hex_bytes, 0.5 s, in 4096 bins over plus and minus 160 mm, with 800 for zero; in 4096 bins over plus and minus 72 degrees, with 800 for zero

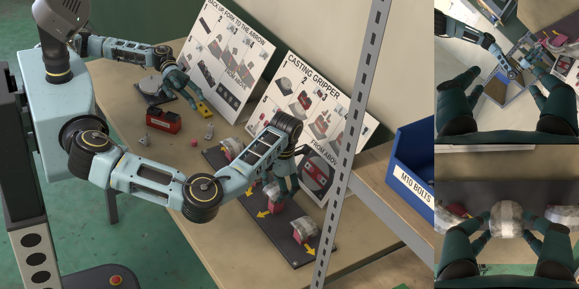R 199 1141 1150, 0 100 1, 49 0 -87, 49, tips 19 -32 130, 19 33 131, -19 35 131, -19 -33 131. L -66 1024 1416, 37 0 -93, 71 65 28, 83, tips 19 50 131, 19 -50 131, -19 -50 131, -19 49 131. Base. Camera 2116, 2 65 76, 100 -3 0

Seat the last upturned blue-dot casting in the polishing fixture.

7EE7FF89980881D800B288008008008008008008008008008008008008008008008008008003F6800800800800800800800800800800800800800800800
